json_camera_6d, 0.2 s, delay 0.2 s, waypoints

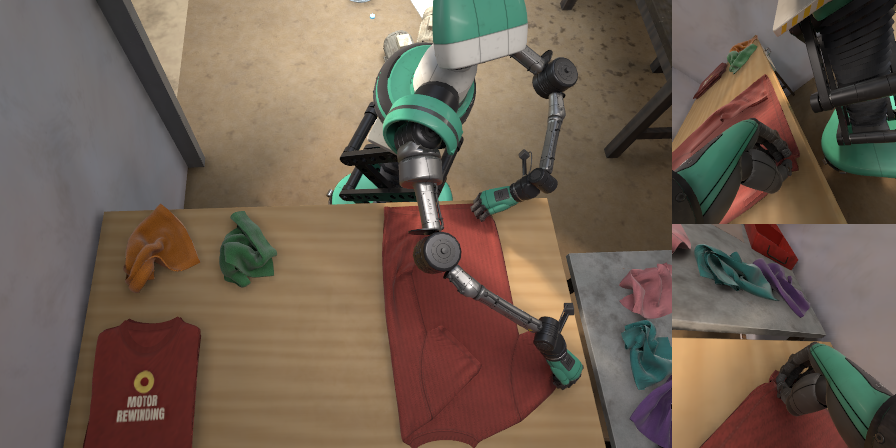R 603 391 1317, 2 40 91, 78 57 -27, 0, tips 16 47 119, 21 57 123, 4 61 123, -13 61 122, -28 63 109. L 464 -49 1507, -1 39 92, 100 -7 4, 1, tips 16 -43 120, 21 -58 124, 4 -60 123, -12 -60 122, -27 -62 109. Base. Camera 2176, 0 -40 -92
{"right": {"position": [0.603, 0.391, 1.317], "rotation": [0.626, -0.718, 0.304, 0.779, 0.567, -0.266], "gripper": 0.000, "thumb": [0.016, 0.047, 0.119], "index": [0.021, 0.057, 0.123], "middle": [0.004, 0.061, 0.123], "ring": [-0.013, 0.061, 0.122], "little": [-0.028, 0.063, 0.109]}, "left": {"position": [0.464, -0.049, 1.507], "rotation": [-0.083, -0.916, 0.391, 0.996, -0.072, 0.043], "gripper": 0.001, "thumb": [0.016, -0.043, 0.120], "index": [0.021, -0.058, 0.124], "middle": [0.004, -0.060, 0.123], "ring": [-0.012, -0.060, 0.122], "little": [-0.027, -0.062, 0.109]}, "base": [0.000, 0.000, 0.000]}

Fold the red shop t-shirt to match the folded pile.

{"right": {"position": [0.599, 0.391, 1.321], "rotation": [0.627, -0.715, 0.311, 0.779, 0.571, -0.258], "gripper": 0.000, "thumb": [0.017, 0.053, 0.117], "index": [0.020, 0.050, 0.121], "middle": [0.004, 0.057, 0.123], "ring": [-0.013, 0.056, 0.122], "little": [-0.027, 0.059, 0.109]}, "left": {"position": [0.461, -0.047, 1.511], "rotation": [-0.091, -0.913, 0.397, 0.996, -0.075, 0.055], "gripper": 0.000, "thumb": [0.017, -0.052, 0.117], "index": [0.020, -0.050, 0.122], "middle": [0.004, -0.057, 0.123], "ring": [-0.012, -0.058, 0.122], "little": [-0.027, -0.061, 0.109]}, "base": [0.000, 0.000, 0.001]}
